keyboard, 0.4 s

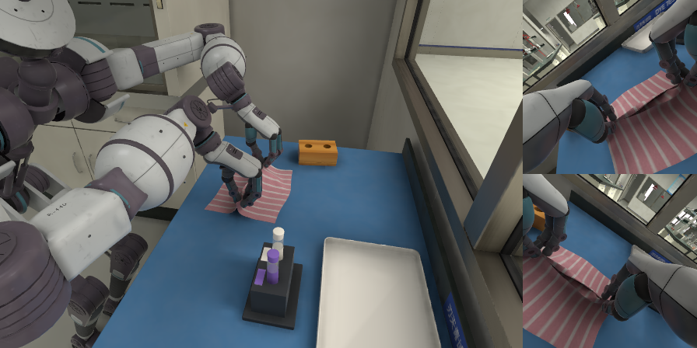R -46 539 662, 0 100 0, 98 0 -21, 0, tips 23 41 153, 33 61 155, 9 61 155. L 4 538 845, 1 100 0, -95 0 33, 0, tips 24 -54 151, 33 -72 153, 9 -67 153. Base. Camera 1411, 0 57 82, 100 0 0

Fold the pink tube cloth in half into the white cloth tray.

R> a1 s1 L> r1 w2 thumb 1 -1 0
